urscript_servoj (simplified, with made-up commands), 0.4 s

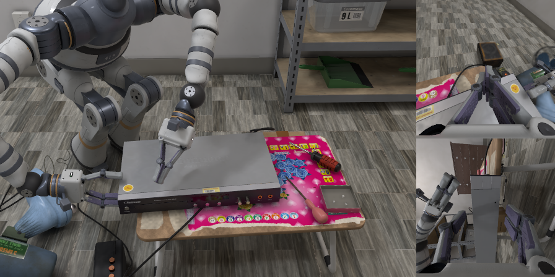R joints 130 69 26 99 64 -60 87, 463 -257 310, 65 75 -14, -9 -11 -99, 80. L joints 153 -11 41 71 38 -10 96, 592 -205 398, 24 -75 -62, -89 -42 17, 0. Torso joints 15. Camera 1240 -698 1133, -55 57 -61, 72 70 0
right: servoj([2.2604, 1.1965, 0.4582, 1.7326, 1.1224, -1.0462, 1.5200])
right: rq_move(86)
left: servoj([2.6750, -0.1869, 0.7237, 1.2314, 0.6708, -0.1742, 1.6721])
left: rq_move(255)
set_torso([0.015])

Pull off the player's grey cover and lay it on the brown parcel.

right: rq_move(167)
